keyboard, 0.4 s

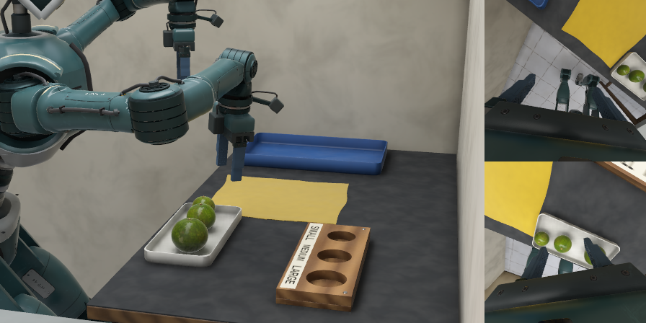R -25 464 1538, -8 99 10, 38 12 -92, 70. L -138 350 1880, 0 100 0, 15 0 -99, 110. Base. Camera 606, 0 28 96, 100 0 0

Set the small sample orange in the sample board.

R> a27 f25 w44 i7 q12 j2 x3
